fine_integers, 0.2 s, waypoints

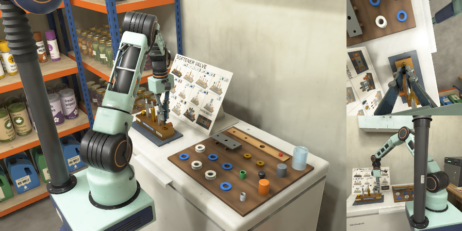R 447 355 122, 0 0 -100, -100 0 0, 10. Base. Camera -235 -722 784, 50 73 -46, 81 -59 -7
44668,35549,12180,-22243,22178,36,1040,0,0,0

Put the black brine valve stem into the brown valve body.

44669,35549,11580,-22238,22174,35,17,-5,21,-1
